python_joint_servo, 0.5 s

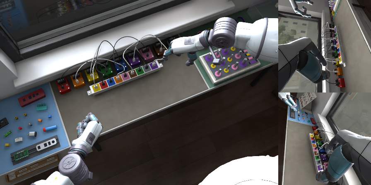R joints 102 68 -101 118 91 -39 -8, 591 -207 285, 5 8 -100, 57 82 9, 50, tips 21 10 153, 21 106 155, 8 54 92. L joints 37 79 -61 138 -6 -33 21, 516 250 202, 73 18 -66, -37 92 -15, 7, tips 22 -38 153, 24 -78 155, 8 -54 93. Torso joints 556. Base. Camera 148 151 1299, 34 -14 -93, -39 -92 0
right.servo_j([1.777, 1.191, -1.771, 2.064, 1.595, -0.683, -0.133])
right.gripper.move(0.050)
right.move_thumb(0.021, 0.010, 0.153)
right.move_index(0.021, 0.106, 0.155)
right.move_middle(0.008, 0.054, 0.092)
left.servo_j([0.654, 1.386, -1.069, 2.417, -0.101, -0.584, 0.359])
left.gripper.move(0.007)
left.move_thumb(0.022, -0.038, 0.153)
left.move_index(0.024, -0.078, 0.155)
left.move_middle(0.008, -0.054, 0.093)
torso.move(0.556)
base.move(0.000, 0.000, 0.000)

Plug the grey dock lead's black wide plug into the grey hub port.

finish()
